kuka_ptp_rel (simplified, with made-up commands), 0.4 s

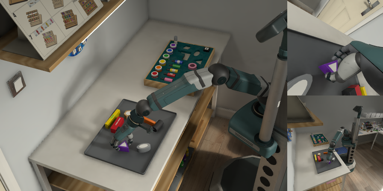R joints -65 49 64 29 -11, 366 673 34, 12 -2 -99, 27 96 1, 41, tips 15 19 124, 21 75 125, 4 76 125. Torso joints 470. Base. Camera -615 1258 1338, 60 -45 -66, -63 -77 -6

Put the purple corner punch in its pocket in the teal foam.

PTP_REL {A1 -1.26, A2 -3.09, A3 7.93, A4 -10.34, A5 -23.81}
GRIP(39.6)
SET_thumb({thumb_x 0.0, thumb_y -3.6, thumb_z 0.0})
SET_index({index_x 0.0, index_y 1.3, index_z -0.1})
